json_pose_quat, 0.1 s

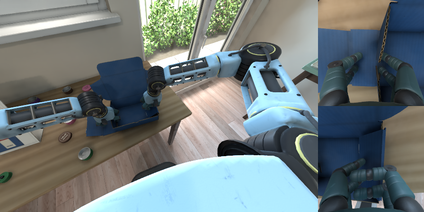R 447 -99 61, 20 11 -97, -2 -99 -11, 0, tips 19 -20 131, 19 -21 85, -19 -21 84, -19 -16 127. L 459 126 23, 25 1 -97, -2 -100 -2, 36, tips 19 26 131, 19 -26 131, -19 -39 132, -19 24 130. Base. Head -20 55. Camera 117 -25 537, 53 -20 -82, -35 -94 0
{"right": {"position": [0.447, -0.099, 0.061], "rotation": [0.056, -0.993, 0.014, -0.099], "gripper": 0.000, "thumb": [0.019, -0.020, 0.131], "index": [0.019, -0.021, 0.085], "middle": [-0.019, -0.021, 0.084], "ring": [-0.019, -0.016, 0.127]}, "left": {"position": [0.459, 0.126, 0.023], "rotation": [0.008, -0.992, 0.010, -0.126], "gripper": 0.036, "thumb": [0.019, 0.026, 0.131], "index": [0.019, -0.026, 0.131], "middle": [-0.019, -0.039, 0.132], "ring": [-0.019, 0.024, 0.130]}, "base": [0.000, 0.000, 0.000], "head": [-0.355, 0.965]}

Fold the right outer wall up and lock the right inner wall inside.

{"right": {"position": [0.448, -0.099, 0.059], "rotation": [0.067, -0.993, 0.015, -0.100], "ring": [-0.019, -0.016, 0.128]}, "left": {"position": [0.460, 0.126, 0.011], "rotation": [0.001, -0.992, 0.008, -0.130], "thumb": [0.019, 0.027, 0.131], "index": [0.019, -0.025, 0.131], "middle": [-0.019, -0.012, 0.129], "ring": [-0.019, 0.028, 0.132]}, "base": [0.000, 0.000, -0.001]}
